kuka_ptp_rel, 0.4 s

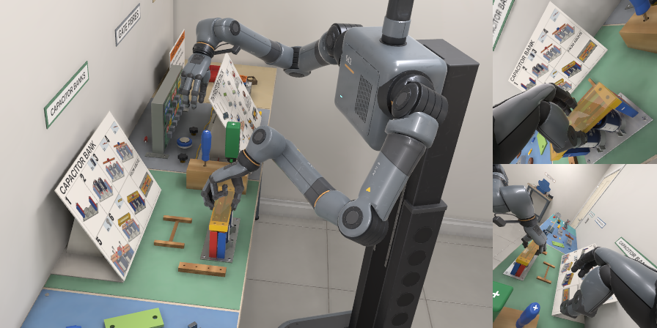R joints 5 55 10 124 88 -76 -25, 501 -266 301, 11 18 -98, 56 80 21, 59, tips 17 9 124, 27 84 125, 6 84 125, -13 40 66. L joints 28 29 -66 115 -1 -85 52, 474 7 117, 9 24 -97, -94 35 0, 41, tips 17 -17 123, 26 -75 125, 6 -75 125, -14 -43 57. Torso joints 803. Base. Camera 799 1281 1056, -25 -82 -52, -97 25 6

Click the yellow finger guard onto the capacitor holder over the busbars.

R: PTP_REL {A1 0.30, A2 0.00, A3 -0.27, A4 -0.33, A5 -0.03, A6 0.00, A7 -0.06}
R: GRIP(58.9)
L: PTP_REL {A1 -0.45, A2 -0.08, A3 -0.45, A4 -1.25, A5 -0.57, A6 1.33, A7 0.34}
L: GRIP(26.0)
